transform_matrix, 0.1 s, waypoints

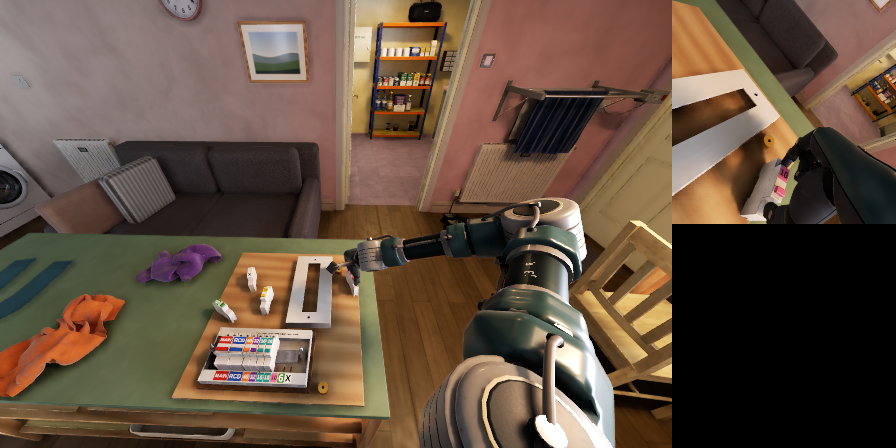R 462 -409 880, -2 -4 -100, 93 -37 -1, 30, tips 15 15 124, 15 76 125, 6 44 74, -10 40 66, -21 39 59. Base. Camera 119 -60 1490, 61 -49 -63, -63 -78 0
matrix: 0.371 0.928 -0.025 0.462 0.927 -0.372 -0.044 -0.409 -0.050 -0.006 -0.999 0.880; gripper: 0.030; thumb: 0.015 0.015 0.124; index: 0.015 0.076 0.125; middle: 0.006 0.044 0.074; ring: -0.010 0.040 0.066; little: -0.021 0.039 0.059
base: 0.000 0.000 0.000

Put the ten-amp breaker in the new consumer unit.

matrix: 0.372 0.928 -0.027 0.462 0.927 -0.373 -0.043 -0.409 -0.050 -0.009 -0.999 0.878; gripper: 0.022; thumb: 0.015 0.022 0.124; index: 0.015 0.075 0.125; little: -0.021 0.040 0.058
base: 0.000 -0.001 0.000
